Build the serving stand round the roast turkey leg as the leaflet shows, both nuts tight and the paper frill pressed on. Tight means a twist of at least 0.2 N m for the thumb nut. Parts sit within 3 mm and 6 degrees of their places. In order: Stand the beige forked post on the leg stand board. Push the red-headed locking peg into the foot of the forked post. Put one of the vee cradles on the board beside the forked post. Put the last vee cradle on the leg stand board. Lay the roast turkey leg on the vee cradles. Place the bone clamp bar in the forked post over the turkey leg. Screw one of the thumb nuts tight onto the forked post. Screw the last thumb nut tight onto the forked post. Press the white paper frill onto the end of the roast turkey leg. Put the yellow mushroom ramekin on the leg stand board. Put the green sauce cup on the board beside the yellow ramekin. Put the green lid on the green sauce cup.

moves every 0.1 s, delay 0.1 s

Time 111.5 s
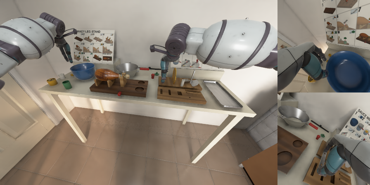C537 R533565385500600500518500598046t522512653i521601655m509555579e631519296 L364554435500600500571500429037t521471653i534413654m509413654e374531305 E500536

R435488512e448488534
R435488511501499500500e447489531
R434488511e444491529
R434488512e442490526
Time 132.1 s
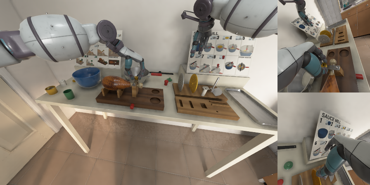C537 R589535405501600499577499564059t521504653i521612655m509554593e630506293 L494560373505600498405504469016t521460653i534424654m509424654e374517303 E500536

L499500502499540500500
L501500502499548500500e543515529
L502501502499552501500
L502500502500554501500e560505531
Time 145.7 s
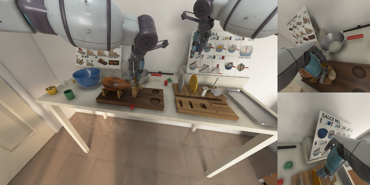C537 R589535405501600499577499564059t521504653i521612655m509554593e630506293 L495561372499600499536500407016t522460652i534424654m509423654e397490308 E500536

L498499499500551498500t500490497e453526482
L498500499500547498500i498507498
L498499500500544498500
L497500501500541498500e478525493
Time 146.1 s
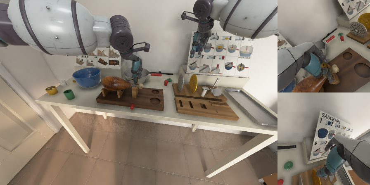C537 R589536405501600499577499564059t521504653i521612655m509554593e630506293 L495561372498600500465499406015t522460653i534425654m509423654e379499301 E500536

L498500501500540498500
L499500500500539499500
L498500501499539499500
L498500502499539499500e506529512
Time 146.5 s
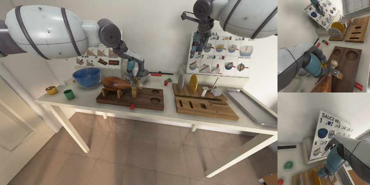C537 R589536405501600499577499564059t521504653i521612655m509554593e630506293 L494561372499600501421500439015t522460653i533425654m509423654e373509301 E500536

L499500502499542499500
L499500502499544500500e523524521
L500500502499547500500
L500500502499551500500e541517528
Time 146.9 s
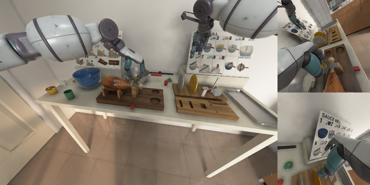C537 R589536405502600499577499564059t521504653i521612655m509554593e630506293 L493561373500600501400500491015t522460653i533425654m509423654e378520306 E500536

L501500502499556501500
L502500502499558501500e561502531
L503499502499559501500e563492526
L502499501500559502500
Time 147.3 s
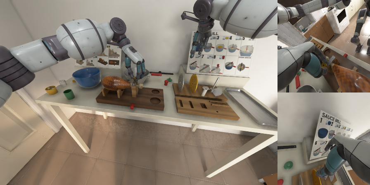C537 R589536405502600499577499564059t521504653i521612655m509554593e630506293 L493561373501600501421500561015t522460653i533425654m509423654e396526317 E500536

L502500500500558502500e560488518
L503499500500551503500e550463508
L503499500500542503500e542438498
L501498499500536502500t500490498m500505499e538431492
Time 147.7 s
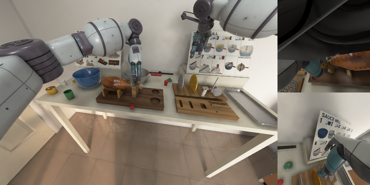C537 R589536405501600499577499564059t521504653i521612655m509554593e630506293 L494561373502600500486500599015t522460653i533425654m509423654e417519324 E500536

L499498499500527502500t500496499i500503499m500502499e529451492
L499498500500516501500t500500499i500499500m500500499e517474495
L499499501501507501500t500500499m500499500
Lt500501500i500499500m500499500
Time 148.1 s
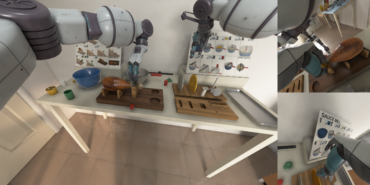C537 R589536405501600499577499564059t521504653i521612655m509554593e629506294 L494561373500600499524500597017t521461653i534424654m509422654e428500322 E500536

Li500499500m500499500
Lt500502500i500498500m500498500
Lt500505500i500494500m500494500
Lt500507500i500493500m500494500
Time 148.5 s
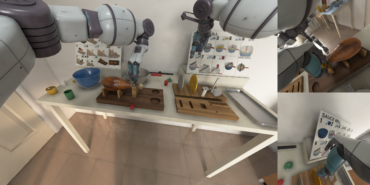C537 R589536405501600499577499564059t521504653i521612655m509554593e630506293 L494560374500600500526500597021t521463653i534422654m509421654e429499321 E500536

Lm500496500
L500500500500499500500
L500497500500484500500e492499498
L499493501500462500500e479498496
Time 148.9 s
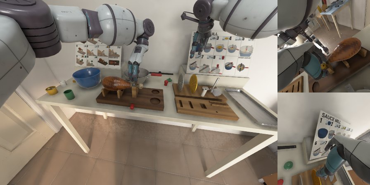C537 R589536405501600499577499564059t521504653i521612655m509554593e630506293 L494561374500600500525500597033t521469653i534415654m509415654e429499321 E500536

L498491501499447499500e464495491
L497493500499442499500e453494487
L497495498500443499500e440508486
L498497498500443498500e433513482
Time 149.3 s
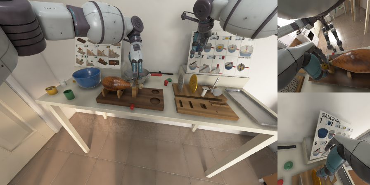C537 R589536405501600499577499564059t521504653i521612655m509554593e630506293 L494558374499600500465499594034t521469653i534415654m509415654e417497318 E500536

L499499498500443497500
L499498498500441498500e442485467
L500498497500442498500
L501497497501445498500e463464462
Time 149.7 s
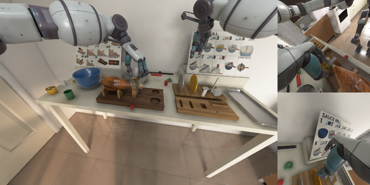C537 R589536405501600499577499564059t521504653i521612655m509554593e630506293 L494558373498600500409498540034t521469653i534415654m509415654e394497309 E500536

L501498497501451497500e477458464
L501498498502460497500
L500500499501469498500
L501500499501474499500e510460478
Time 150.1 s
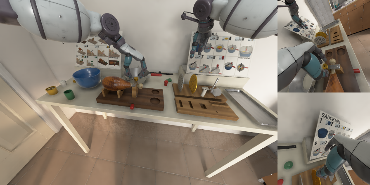C537 R589536406501600499577499564059t521504653i521612655m509554593e630507294 L494558373499600499404499474034t521470653i534415654m509415654e385482296 E500536

L501500499501475500500e513464481
L501499498501474500500e506478487
L501500498500474500500e499493494
L500500500500474500500e498498497
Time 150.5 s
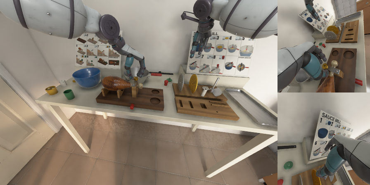C537 R589536405501600499577500564059t521504653i521612655m509554593e630506293 L494557372500600499419499441034t521470653i534415654m509415654e388469289 E500536

L500501500501474500500e501499499
L501500500501473500500e504497500
L503499499501469501500e509496503
L503499499501465501500e512500509
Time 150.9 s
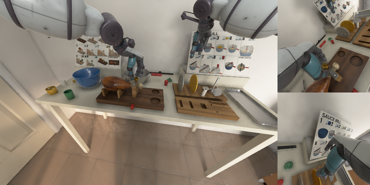C537 R589536405501600499577499564059t521504653i521612655m509554593e630506293 L494558372500600499445500416034t521470653i534415654m509415654e388469289 E500537

L502500500501462501500e513507515
L501501501500457501500e517517524
L502501502500450501500e525528535
L503501502500444501500e532539543
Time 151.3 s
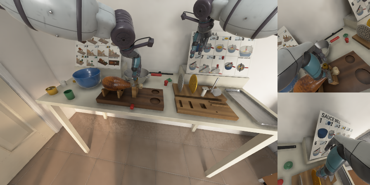C537 R589536405501600499577499564059t521504653i521612655m509554593e630506293 L495557372501600499494500400034t521470653i534415654m509415654e392472294 E500536

L503500502500441501500e543535542
L502503502499440502500
L501504502499442502500i500501500m500501500e561499522
L501507500499452503500t500496500i500504500m500504500e552495514
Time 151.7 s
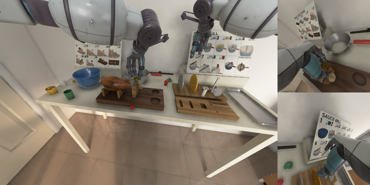C537 R589536405502600499577499564059t522504653i521612655m509554593e630506293 L495557373502600500567498426034t521470653i534415654m509415654e407484309 E500536

L500508500500466503500t500493500i500507500m500508500e536500510
L499508500499479502500t500490500i500505500m500505500e522505508
L499504501499488501500t500497500i500505500m500505500
L500501500499496501500t500498500i500504500m500499500
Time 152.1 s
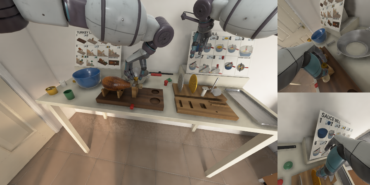C537 R589536405501600499577499564059t521504653i521612655m509554593e630506293 L495561373501600500595500469021t521463653i534421655m509421654e421484314 E500536

L501500499500504501500t501500500i500501500m500501500
L501500499500523500500t501495499i500501499m500502499
L501500498500544500500t500494499m500504499e463496488
L499500498500556499500t500496499m500502499
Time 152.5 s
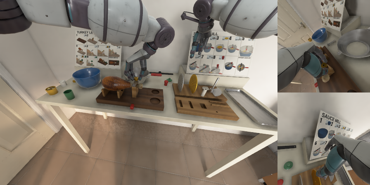C537 R589536405501600499577499564059t521504653i521612655m509554593e629506293 L495561373500600500593500462019t522462653i534423654m509422654e420484313 E500536

L498500497501559499500t499495499i499502500m500503499e436519486
L497500498501559499500t499494498i499504499
L497500498501559499500t499493498m500504498
L498500499500556499500t499492498i499505499m500505498e442526480
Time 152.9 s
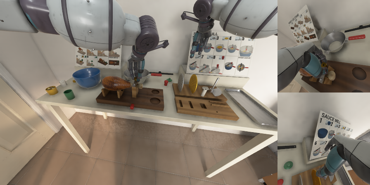C537 R589536405501600499577499564059t521504653i521612655m509554593e630506293 L495561372499600500539500408017t522460653i534423655m509422654e398489308 E500536

L498499499500551498500t500491498i499505499m500506498
L498500499500547498500t500490497i499506498m500507498e460525484
L497500500500544498500
L498500500500542498500
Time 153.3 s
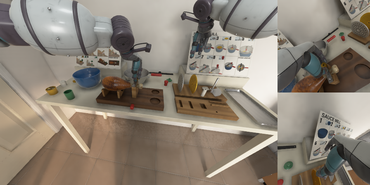C537 R589536405501600499577499564059t521504653i521612655m509554593e630506293 L495561372498600500468500405016t522460653i533424654m509422654e380499302 E500536

L498500501499540498500e485524497
L498500501499539499500
L498500501499539499500
L498500501499539499500
